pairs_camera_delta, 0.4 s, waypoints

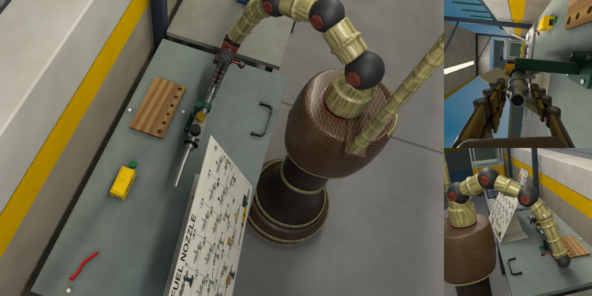R -34 -267 1694, -30 84 -46, -22 41 89, 46. Base. Camera 1556, 9 -45 -89

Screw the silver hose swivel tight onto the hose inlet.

position x=+0 y=+0 z=+0 rotation rx=+17.0 ry=-45.2 rz=+24.7 | base forward=+0 left=+0 turn_left=+0.0
